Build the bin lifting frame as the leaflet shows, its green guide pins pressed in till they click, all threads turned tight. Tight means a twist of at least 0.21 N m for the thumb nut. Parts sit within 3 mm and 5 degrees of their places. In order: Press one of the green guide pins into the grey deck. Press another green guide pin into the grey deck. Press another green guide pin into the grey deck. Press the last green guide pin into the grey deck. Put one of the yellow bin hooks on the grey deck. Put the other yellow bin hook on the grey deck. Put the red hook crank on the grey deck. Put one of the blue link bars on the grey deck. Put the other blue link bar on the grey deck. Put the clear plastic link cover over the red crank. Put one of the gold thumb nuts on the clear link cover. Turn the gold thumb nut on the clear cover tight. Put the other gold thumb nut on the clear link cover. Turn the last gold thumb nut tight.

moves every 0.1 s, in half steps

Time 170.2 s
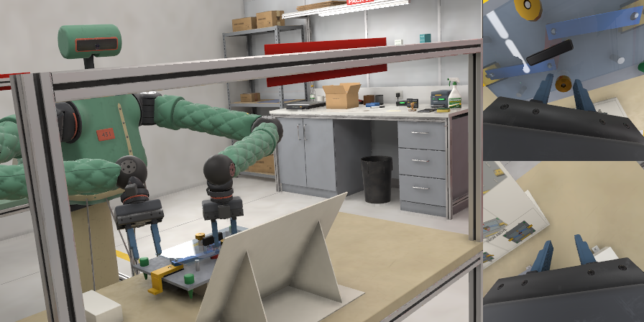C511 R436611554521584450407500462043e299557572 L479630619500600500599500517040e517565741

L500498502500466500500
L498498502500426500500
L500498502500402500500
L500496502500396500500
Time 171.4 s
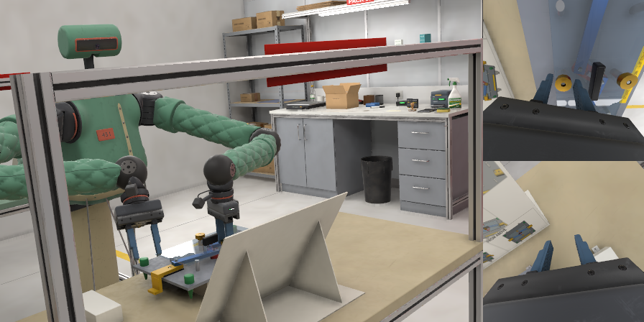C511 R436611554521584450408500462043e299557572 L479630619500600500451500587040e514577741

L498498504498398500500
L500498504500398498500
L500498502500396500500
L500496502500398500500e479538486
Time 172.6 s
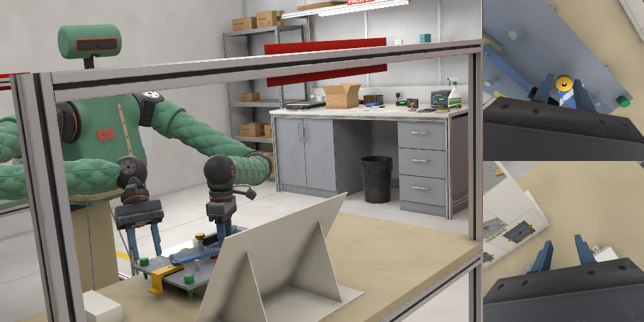C511 R436611554521584450407500462043e299557572 L479630619499600500479500402040e505599741

L498498502500432498500
L498498504500472498500
hold
hold
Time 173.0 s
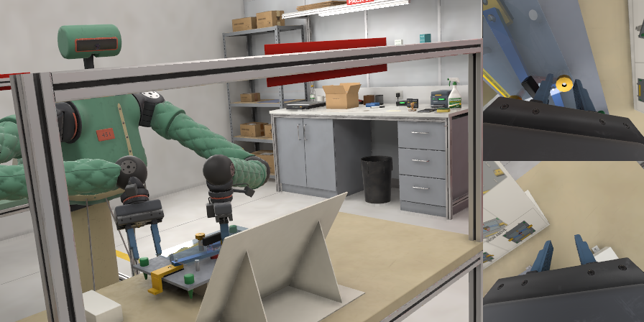C511 R436611554521584450408500462043e299557572 L479630619500600500510500401040e503602741

L500496502500500500460
hold
L498496502
hold
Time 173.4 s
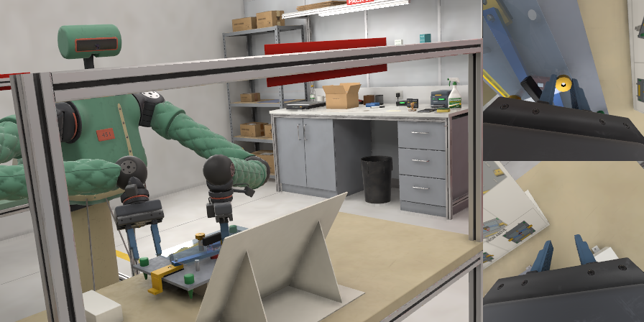C511 R436611554521584450407500462043e299557572 L479630619500600500510500401027e503602741

L498496504500504500500
L498496504500536500500
L498496504500578500500
L498498504500600500500e513466493
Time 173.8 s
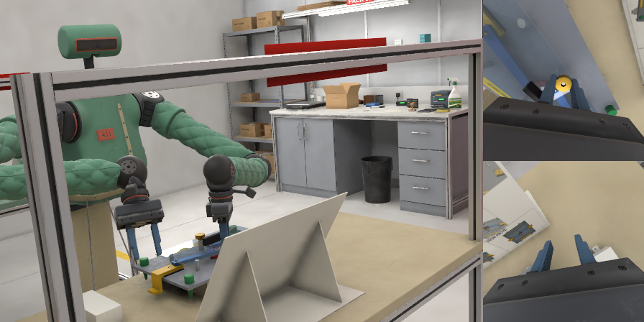C511 R436611554521584450408500462043e299557572 L479630619500600500483500401027e505599741

L498498504500606500500
L498498504500606500500
L498496504502606500500
L498496504502606500500
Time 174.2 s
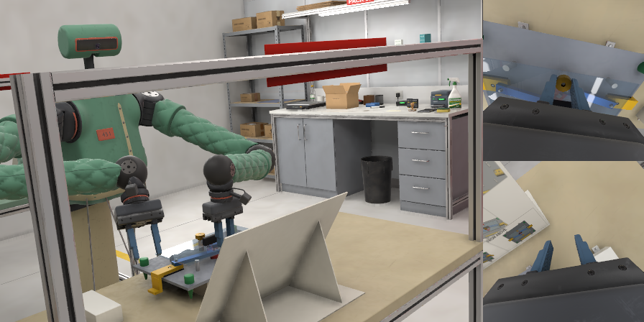C511 R436611554521584450407500462043e299557572 L479630619500600500418500442027e509590741

L498498504500606500500e507472489
L498498504500608500500
L498498504500606500500
L498498504500606500500
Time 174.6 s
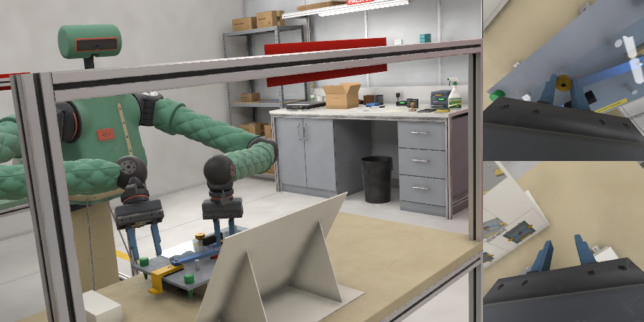C511 R436611554521584450407500462043e299557572 L479630619500600500401500517027e512583741

L498498504500606500500
L498498504500604498500
L498498504500606498500e501478488
L498498504500604500500
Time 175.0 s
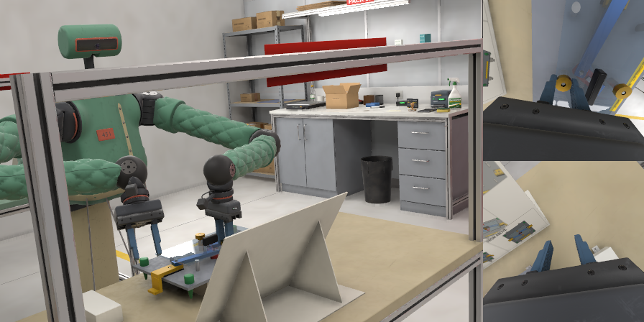C511 R436611554521584450407500462043e299557572 L479630619500600500443500582027e514577741

L498496504500604500500
L498496504500606500500
L498496504500606500500
L498496504500606500500
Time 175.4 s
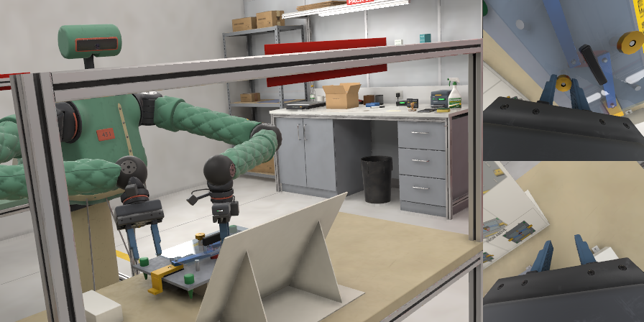C511 R436611554521584450407500462043e299557572 L479630619500600500507500600027e515571741

L498498504500606500500e497488488
L498498504500606500500
L498498504500606500500
L498498504500606500500
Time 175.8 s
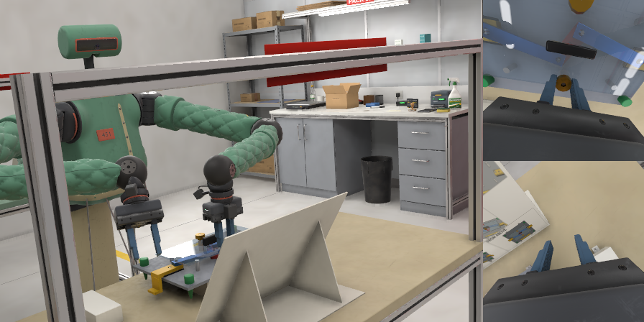C511 R436611554521584450407500462043e299557572 L479630619500600500582500558027e516567740

L498498504500602500500
L498498504500570500500
L498496504500530500500
hold
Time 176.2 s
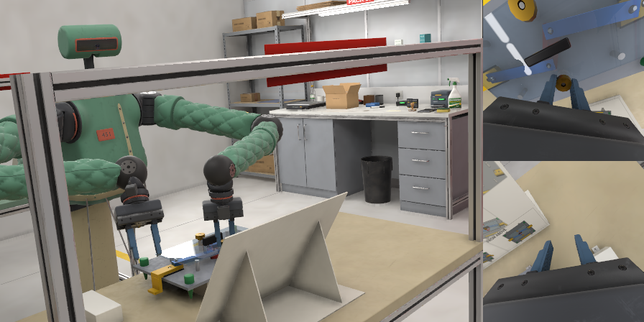C511 R436611554521584450407500462043e299557572 L479630619500600500599500511027e517564740

hold
L498496504500498500513
hold
hold
hold
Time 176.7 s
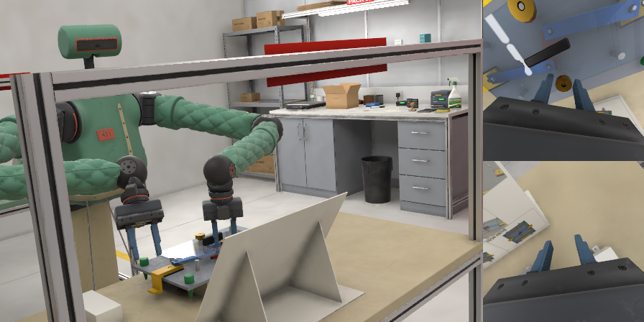C511 R436611554521584450407500462043e299557572 L479630619500600500600500510039e517564740

L500496504500496500500
L500498502500464500500
L500498502500424500500e489526491
L498498502500402500500
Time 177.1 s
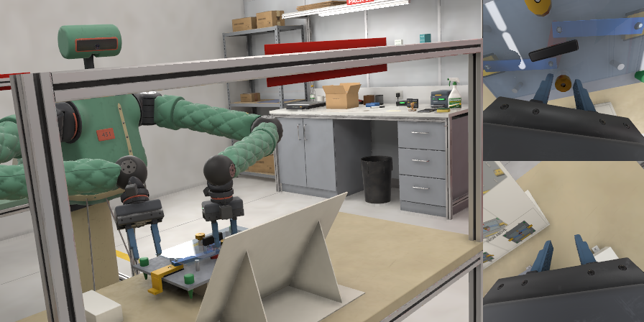C511 R436611554521584450408500462043e299557572 L479630619500600500596500528040e516566740

L498498504500398500500
L500494502500396498500
L498496502500396498500
L498498502498398500500
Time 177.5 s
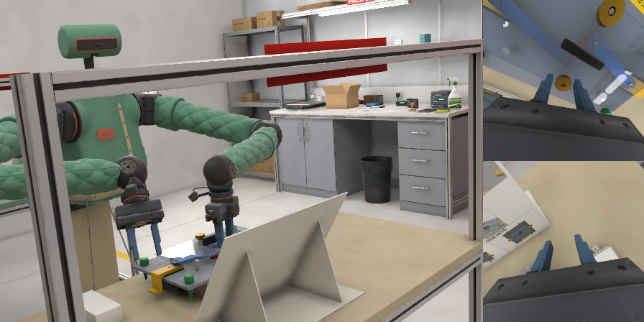C511 R436611554521584450408500462043e299557572 L479630619500600501541499591040e516570740

L500498504498398500500
L500496504500396500500e487532493
L498496504500398500500
L498498502500394500500
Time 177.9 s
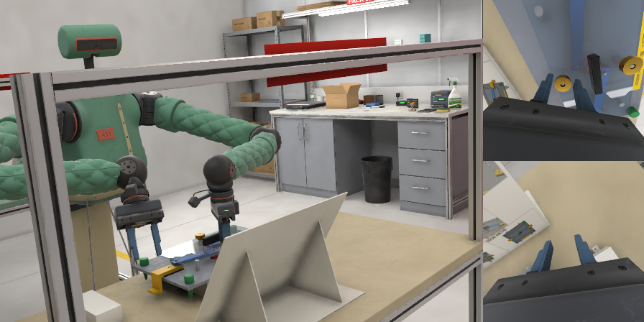C511 R436611554521584450408500462043e299557572 L479630619500600500466500594040e515575741

L500496502500398500500
L498498502498398500500
L500498504500398498500e483536492
L500496504500396500500
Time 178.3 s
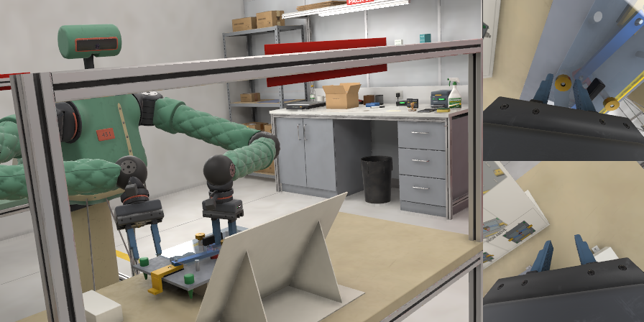C511 R436611554521584450407500462043e299557572 L479630619500600500410500544040e513581741

L498498502500396500500
L500496502500396498500
L498498502500398498500
L498498504500398500500
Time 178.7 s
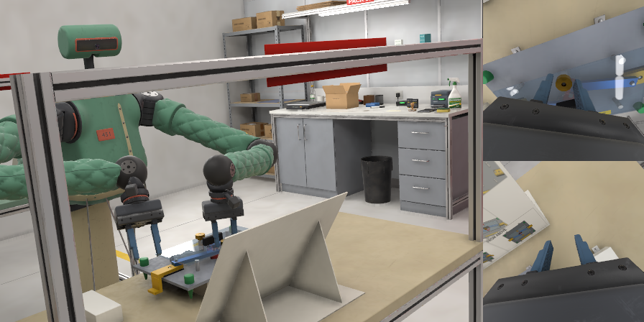C511 R436611554521584450408500462043e299557572 L479630619500600500405500469040e510587741

L498498502498400500500e477540490
L500496502500432500500
L498496502500472500500
hold
